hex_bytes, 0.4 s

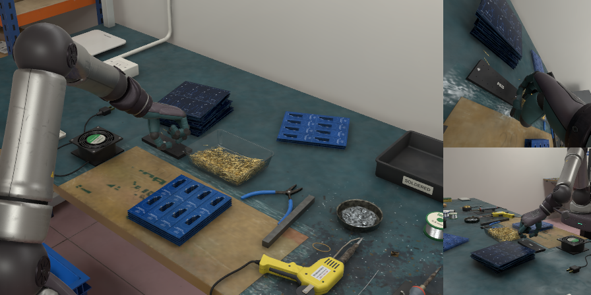R -115 798 1287, 27 94 -23, 77 -7 64, 4, tips 17 33 106, 18 61 108, 6 44 74, -10 41 66, -21 39 59. Base. Camera 821, 0 53 85, 100 1 0

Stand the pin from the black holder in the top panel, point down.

80C800831800800800F3D800800800800800800800800800800800800800800800800800800
